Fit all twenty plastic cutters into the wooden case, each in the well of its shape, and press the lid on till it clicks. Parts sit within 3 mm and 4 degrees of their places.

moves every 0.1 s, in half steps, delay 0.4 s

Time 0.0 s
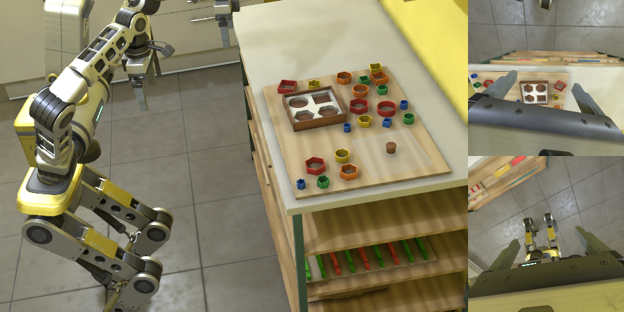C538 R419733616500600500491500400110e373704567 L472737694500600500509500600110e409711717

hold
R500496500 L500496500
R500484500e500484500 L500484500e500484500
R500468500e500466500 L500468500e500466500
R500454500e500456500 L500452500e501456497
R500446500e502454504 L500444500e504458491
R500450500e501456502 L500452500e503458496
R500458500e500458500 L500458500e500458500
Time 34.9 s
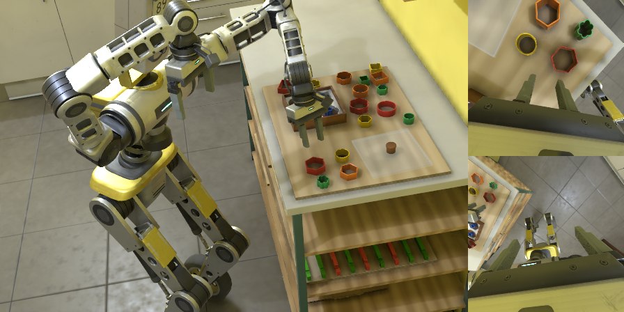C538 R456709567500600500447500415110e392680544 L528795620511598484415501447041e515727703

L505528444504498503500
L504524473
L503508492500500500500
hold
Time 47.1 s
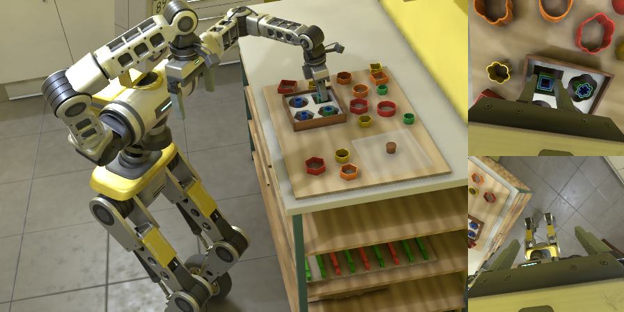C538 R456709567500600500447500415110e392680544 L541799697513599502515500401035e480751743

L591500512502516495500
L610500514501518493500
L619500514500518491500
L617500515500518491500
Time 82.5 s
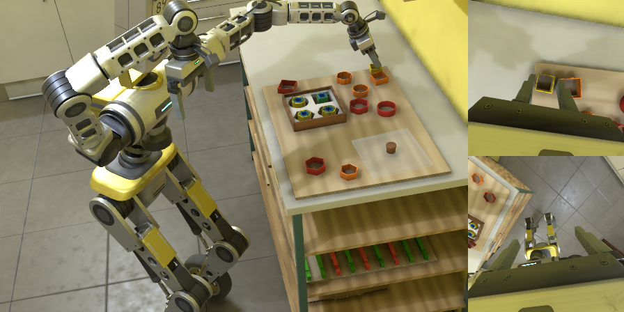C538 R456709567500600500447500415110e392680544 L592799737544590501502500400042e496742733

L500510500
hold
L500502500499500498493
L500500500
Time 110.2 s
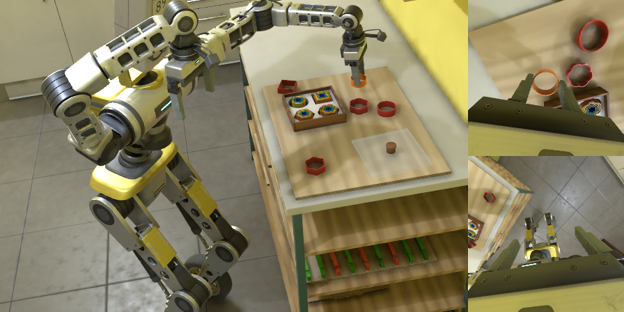C538 R456709567500600500447500415110e392679544 L567792704511599495461500408050e496741733

L379502474499518503500e429530536
L384502474499518503500
L394502477499516503500
L419508482501512502500
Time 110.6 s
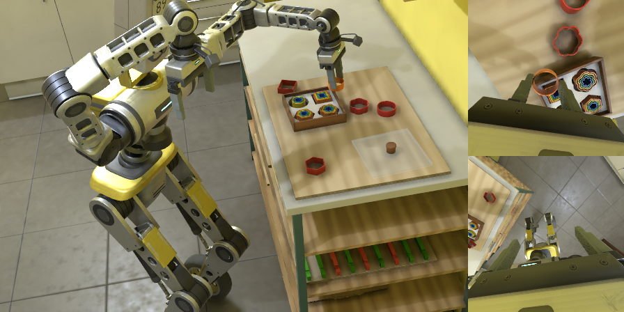C538 R456709567500600500447500415110e392680544 L543792698512599494450501413050e481746743

L446514487500508500500
L474512493
hold
L500502500499500503500
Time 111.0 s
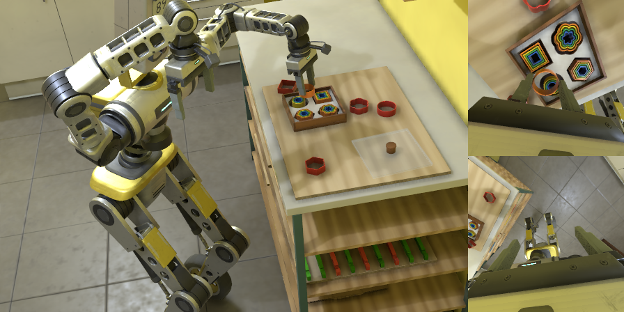C538 R456709567500600500447500415110e392680544 L524793694511599494442501419050e469750748

hold
hold
L500506500
L500516500
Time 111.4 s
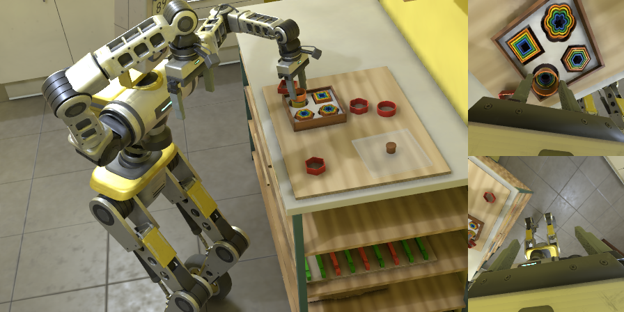C538 R456709567500600500447500415110e392680544 L522794693510599493441500419050e466750749

L500526500
L500532500e499506498
L499528498
L500518500
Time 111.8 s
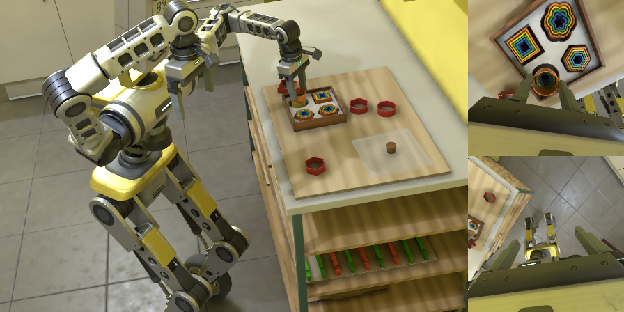C538 R456709567500600500447500415110e392680544 L522796693510599493441500419050e466750749

L500508500
hold
L500502500
hold
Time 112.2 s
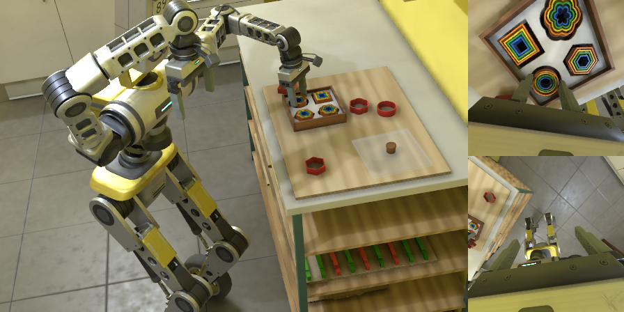C538 R456709567500600500447500415110e392680544 L521801693510599493441500419050e466750749

L500502500500500500506
hold
L500498500
L500480500
L502464499
L505468497
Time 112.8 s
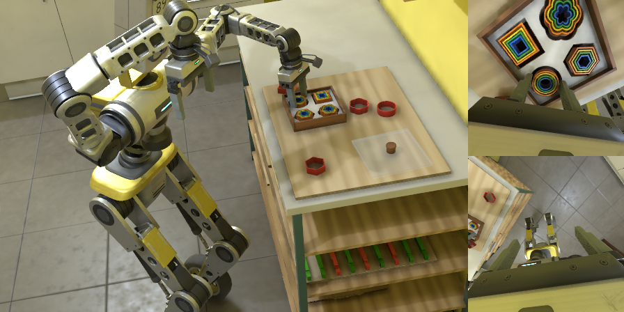C538 R456709567500600500447500415110e392680544 L522801693510599493441500419056e466750749

L518482495
L544494489
L571498482500500500513
L599500475
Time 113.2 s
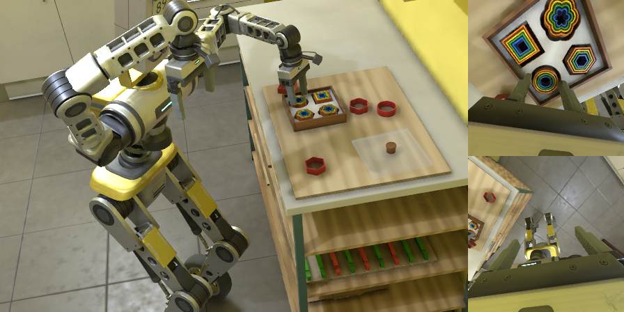C538 R456709567500600500447500415110e392680544 L522796693510599493441500420056e467750749

L617500470
L625500468
L627500467
L629500466e587474420
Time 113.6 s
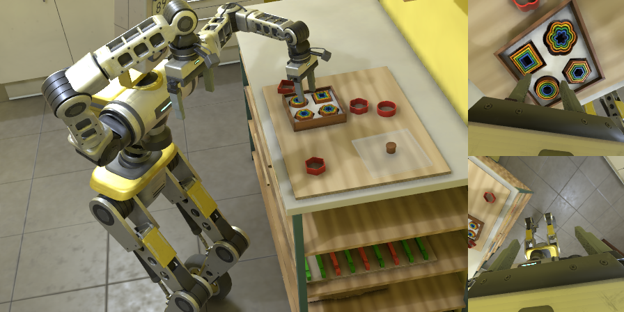C538 R456709567500600500447500415110e392680544 L536795690510599493441500420069e480746744

L627500467e583476411
L620500471e577478403
L607504473
L584516480
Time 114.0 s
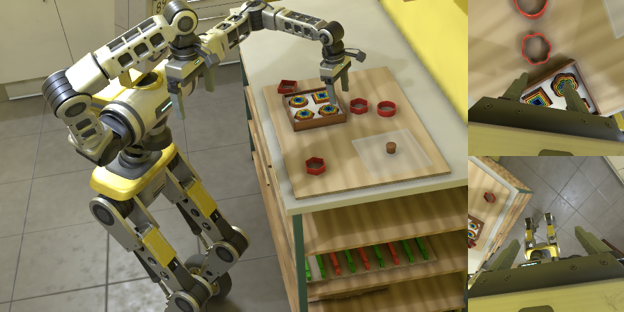C538 R456709567500600500447500415110e392680544 L563795683509599492441499419069e500741729

L556530487
L529524495
hold
hold
